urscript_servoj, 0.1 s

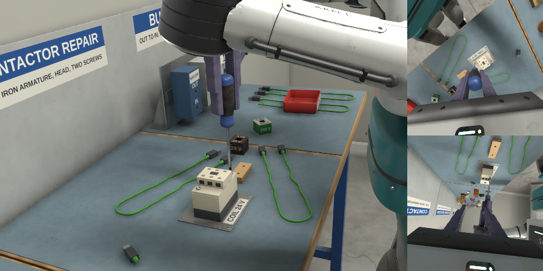R joints 103 77 -97 114 -33 50 120, 431 -145 260, 17 89 -43, -98 19 0, 55. L joints 107 13 -85 94 -72 97 -134, 397 -3 208, 0 0 -100, 60 80 0, 29. Torso joints 387. Base. Camera 218 734 478, 27 -88 -40, -96 -26 -7
servoj([1.7937, 1.3480, -1.6920, 1.9958, -0.5766, 0.8723, 2.0867]) # right
rq_move(146) # right
servoj([1.8705, 0.2228, -1.4853, 1.6418, -1.2649, 1.6954, -2.3398]) # left
rq_move(197) # left
set_torso([0.387])
set_base([0.000, 0.000, 0.0000])

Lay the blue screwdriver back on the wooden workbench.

servoj([1.7937, 1.3474, -1.6921, 1.9950, -0.5764, 0.8725, 2.0865]) # right
servoj([1.8685, 0.2230, -1.4851, 1.6455, -1.2671, 1.6947, -2.3546]) # left
rq_move(255) # left
